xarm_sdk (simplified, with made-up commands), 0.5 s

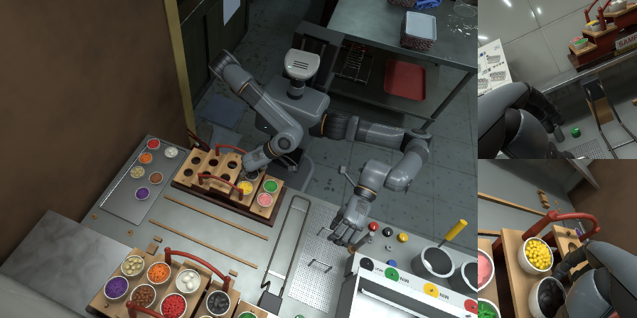R 454 7 911, -11 -15 -98, 72 -69 2, 33, tips 16 11 123, 26 77 125, 6 44 65, -13 42 58. L 551 346 980, 44 -19 -88, -89 -21 -41, 36, tips 17 -20 124, 26 -73 125, 6 -73 125, -15 -73 121. Base. Camera 980 220 1869, -49 -25 -84, -49 87 3
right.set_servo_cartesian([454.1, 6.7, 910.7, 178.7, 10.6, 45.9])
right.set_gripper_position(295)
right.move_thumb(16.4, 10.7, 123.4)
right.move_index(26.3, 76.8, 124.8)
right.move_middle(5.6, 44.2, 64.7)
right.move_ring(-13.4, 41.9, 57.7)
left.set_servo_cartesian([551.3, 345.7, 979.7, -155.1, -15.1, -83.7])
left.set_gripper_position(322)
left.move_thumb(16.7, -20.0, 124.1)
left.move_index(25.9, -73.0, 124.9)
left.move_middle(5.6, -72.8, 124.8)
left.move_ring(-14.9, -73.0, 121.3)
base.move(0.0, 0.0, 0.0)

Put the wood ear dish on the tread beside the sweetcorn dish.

right.set_servo_cartesian([454.2, 7.2, 910.8, 178.8, 10.6, 45.9])
right.set_gripper_position(312)
right.move_thumb(16.4, 9.7, 123.5)
right.move_index(26.3, 78.7, 124.9)
right.move_middle(5.6, 44.2, 64.6)
right.move_ring(-13.3, 42.0, 57.6)
left.set_servo_cartesian([551.3, 345.6, 979.9, -155.1, -15.1, -83.7])
left.set_gripper_position(321)
left.move_thumb(16.8, -20.1, 124.1)
left.move_index(25.6, -73.5, 124.9)
left.move_middle(5.6, -72.9, 124.8)
left.move_ring(-15.1, -72.8, 121.4)
